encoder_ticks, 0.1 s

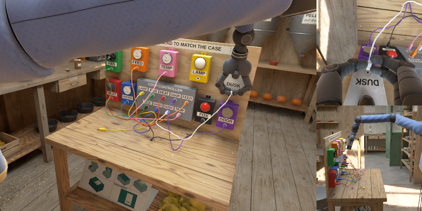R joints 117 52 -118 83 -67 10 21, 935 -494 267, 31 6 -95, -19 98 0, 4, tips 0 -15 159, 15 11 159, -15 13 161. Torso joints 723. Base. Camera -8 -683 542, 80 48 -37, 54 -84 8
3374,2636,707,2993,1283,2164,2292,4,0,-15,159,15,11,159,-15,13,161,723,0,0,2048

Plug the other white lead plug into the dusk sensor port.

3370,2630,708,2984,1285,2166,2290,0,0,1,149,15,1,153,-15,-2,153,723,0,0,2048
